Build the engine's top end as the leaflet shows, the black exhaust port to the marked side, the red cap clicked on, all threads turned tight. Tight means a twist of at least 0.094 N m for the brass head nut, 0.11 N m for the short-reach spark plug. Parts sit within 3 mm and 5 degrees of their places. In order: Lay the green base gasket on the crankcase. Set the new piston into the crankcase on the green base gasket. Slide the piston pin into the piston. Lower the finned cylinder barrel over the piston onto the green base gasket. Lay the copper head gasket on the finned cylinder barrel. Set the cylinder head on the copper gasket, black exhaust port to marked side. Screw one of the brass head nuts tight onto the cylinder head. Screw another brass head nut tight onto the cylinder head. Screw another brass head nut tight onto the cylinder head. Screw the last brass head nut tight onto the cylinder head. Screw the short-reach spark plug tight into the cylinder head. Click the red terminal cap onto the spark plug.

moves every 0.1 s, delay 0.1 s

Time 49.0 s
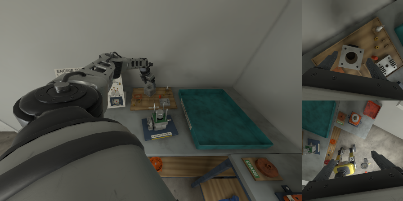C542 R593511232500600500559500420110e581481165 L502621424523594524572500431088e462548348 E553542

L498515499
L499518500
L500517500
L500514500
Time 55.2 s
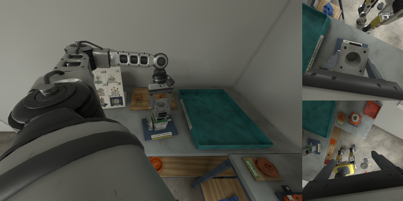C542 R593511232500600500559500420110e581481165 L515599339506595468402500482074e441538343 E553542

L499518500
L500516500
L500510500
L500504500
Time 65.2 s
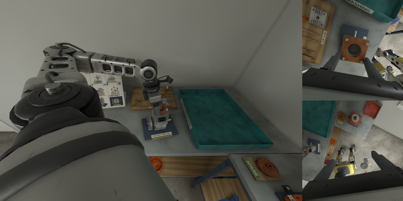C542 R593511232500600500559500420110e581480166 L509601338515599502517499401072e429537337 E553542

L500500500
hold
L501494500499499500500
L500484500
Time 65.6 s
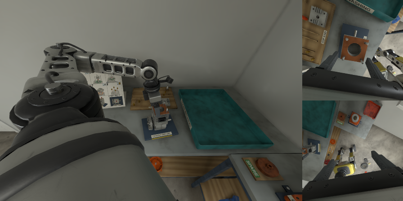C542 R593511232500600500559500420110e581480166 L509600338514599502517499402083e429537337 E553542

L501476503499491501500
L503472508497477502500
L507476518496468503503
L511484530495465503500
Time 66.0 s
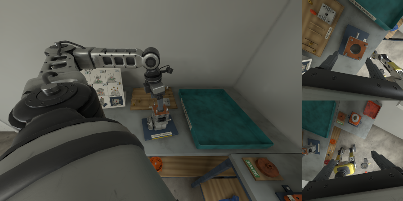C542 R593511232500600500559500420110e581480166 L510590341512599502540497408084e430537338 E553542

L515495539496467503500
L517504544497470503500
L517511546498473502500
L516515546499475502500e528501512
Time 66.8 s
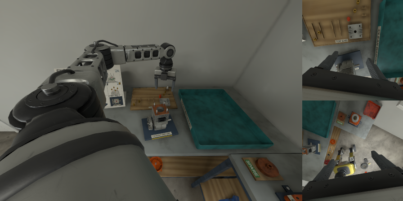C542 R593511232500600500559500420110e581481165 L524597377502600499597497475086e455539348 E553542

L510539531500476502500
L509544525501489501500
L507545519
L504543512
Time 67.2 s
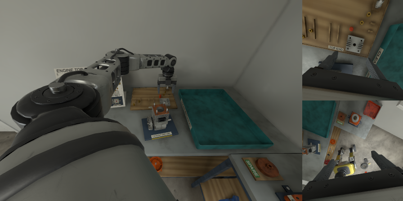C542 R593511232500600500559500420110e581481165 L529615389500600499600500503086e470545349 E553542

L502536506
L500526503e509508498
L500515501
hold
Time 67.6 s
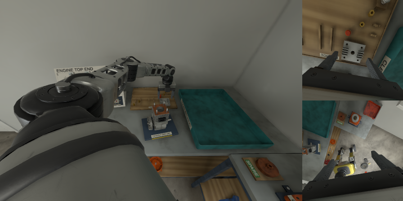C542 R594510232500600500559500420110e581480165 L529629392500600499600500502086e477551348 E553542

hold
L500500500
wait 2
L500507500
L500514500500499500500
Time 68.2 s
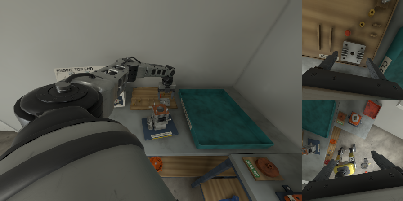C542 R593510232500600500559500420110e581480166 L529629392500600500600500502086e477552347 E553542

L500517500
L500516500
L500512499
L500508500
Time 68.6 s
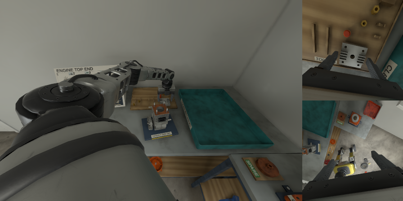C542 R593510232500600500559500420110e581480166 L530636392500600500600500503086e480555346 E553542

L500504500
hold
hold
L500500500500500500480
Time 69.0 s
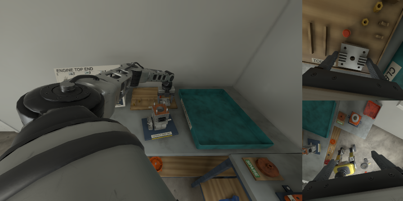C542 R593510232500600500559500420110e581480166 L529638392500600500600500503086e480556346 E553542

hold
hold
hold
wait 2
L500488500500503500490
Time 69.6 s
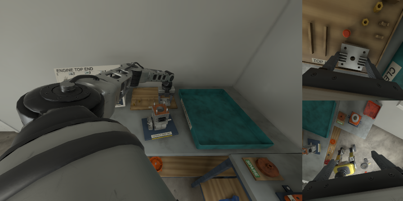C542 R593510232500600500559500420110e581480166 L529638392500600500600500503074e481556346 E553542

L500474500500506500500
L500458500500512500500
L500449497500519500500
L499446492500524500500
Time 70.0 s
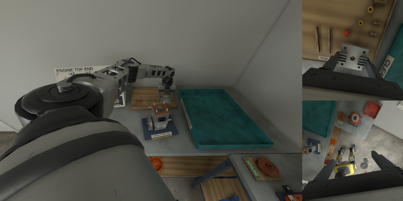C542 R593510232500600500559500420110e581480166 L529625391500600500599500489074e474549348 E553542

L497447487500526500500e478475503
L496450481500527500500
L495454474499528500500
L494459466499529500500
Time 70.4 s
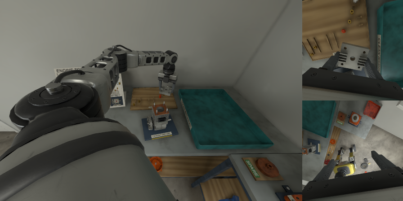C542 R593511232500600500559500420110e581480165 L528605386500600501589500455074e466541349 E553542

L493466459499529500500
L492474454499527500500
L491480451500525500500
L490486448500523500500
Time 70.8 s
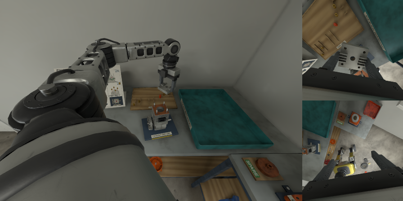C542 R593511232500600500559500420110e581480166 L524589366500600500558500419074e453537347 E553542

L490491448499521501500
L492497453499522501500
L493503461499523500500
L496510474499515500500
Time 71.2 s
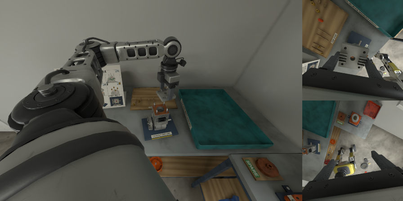C542 R593511232500600500559500420110e581481166 L520586347500600501532501405074e448537346 E553542

L498513487499505500500
L500509495499501500500
hold
hold
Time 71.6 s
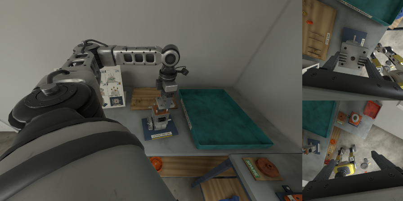C542 R593511232500600500559500420110e581480166 L519590340500600500518500402074e447538346 E553542

hold
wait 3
L491499498500499500500
L484500496501498500500
L487504496
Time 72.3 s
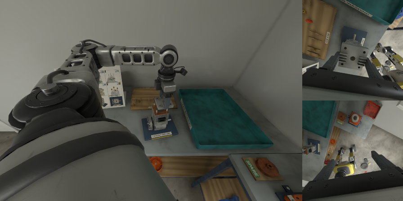C542 R593511232500600500559500420110e581480165 L516590340500600500519500402074e445538345 E553542

L495508498
L499510500
L500508500
L500505499
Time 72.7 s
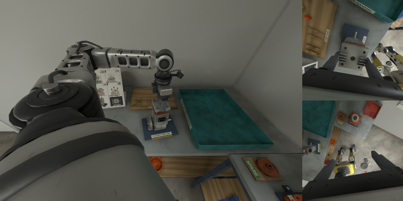C542 R593511232500600500559500420110e581480165 L514594339500600501520501402074e442538344 E553542

hold
hold
hold
L500505500
L500510499
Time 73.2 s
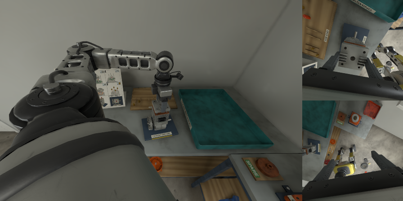C542 R593511232500600500559500420110e581480165 L514595339500600501520501402074e442538344 E553542

L500511499
L500509499
hold
L500501500
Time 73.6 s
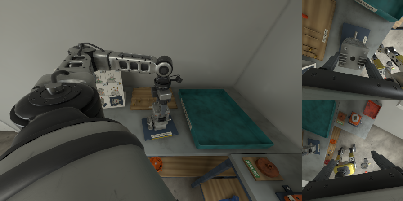C542 R593511232500600500559500420110e581480165 L514599339500600501520501402074e442539344 E553542

hold
hold
L500500499500500500511
hold
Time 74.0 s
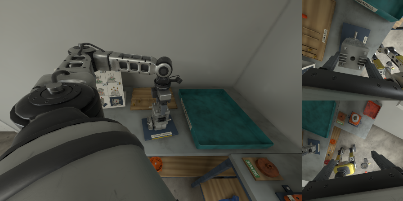C542 R593511232500600500559500420110e581480165 L514599339500600501520501402076e442539344 E553542

L500500500
hold
L500494501
L500483500500499500500
L495474506500492499500
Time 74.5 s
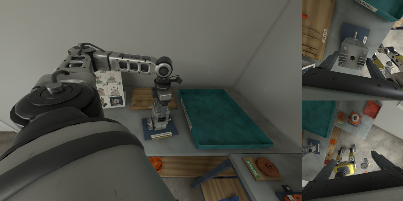C542 R593511232500600500559500420110e581480165 L514599339500600501520501402085e442539344 E553542

L485472516501481499500
L476482526502475499460
L469501533502478499460
L466516536501483499460
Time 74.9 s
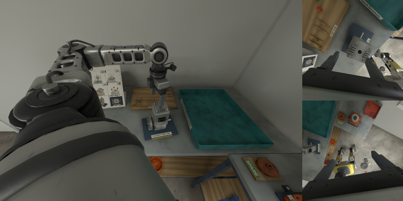C542 R593511232500600500559500420110e581481166 L508588346501600502543502410064e435537341 E553542

L466522536501486499500
L468525535501487499500
Re500500500 L469527534501488499500e487502490
L469528533501489499500
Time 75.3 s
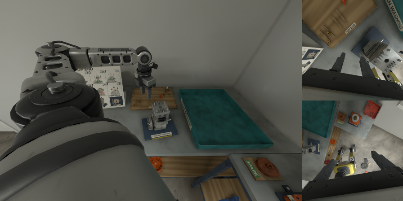C542 R593511232500600500559500420110e581480166 L494597361503600504563501422045e425536334 E553542

L470529532501489499500
L470532531501487499500
L472534530501486499500
L476535526501487499500
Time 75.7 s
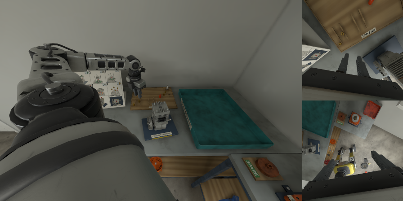C542 R593511232500600500559500420110e581481166 L480610376503600505576501435024e422537332 E553542

L481536521501488499500
L487532514501492499500
L493524507
L498514502
